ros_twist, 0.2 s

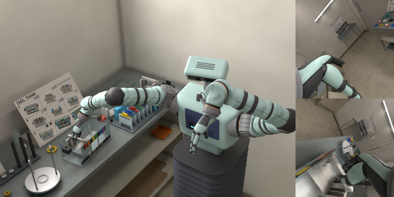R 395 -597 980, 5 -28 -96, 99 17 0, 7, tips 13 28 104, 18 48 105, 3 48 105. L 454 188 1352, 0 0 -100, -100 0 0, 81, tips 13 10 103, 18 -89 104, 3 -90 105. Base. Camera 1356 685 2203, -66 -53 -54, -60 80 -4

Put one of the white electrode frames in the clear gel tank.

right_twist: {linear: {x: 0.002, y: -0.002, z: -0.095}, angular: {x: 0.00, y: 0.00, z: 0.00}}
right_gripper: {position: 0.000}
right_thumb: {thumb_x: 0.000, thumb_y: 0.000, thumb_z: 0.000}
right_index: {index_x: 0.000, index_y: 0.000, index_z: 0.000}
right_middle: {middle_x: 0.000, middle_y: 0.000, middle_z: 0.000}
left_twist: {linear: {x: 0.000, y: 0.000, z: 0.000}, angular: {x: 0.00, y: 0.00, z: 0.00}}
left_gripper: {position: 0.081}
left_thumb: {thumb_x: 0.000, thumb_y: 0.000, thumb_z: 0.000}
left_index: {index_x: 0.000, index_y: 0.000, index_z: 0.000}
left_middle: {middle_x: 0.000, middle_y: 0.000, middle_z: 0.000}
cmd_vel: {linear: {x: 0.000, y: 0.000}, angular: {z: 0.00}}
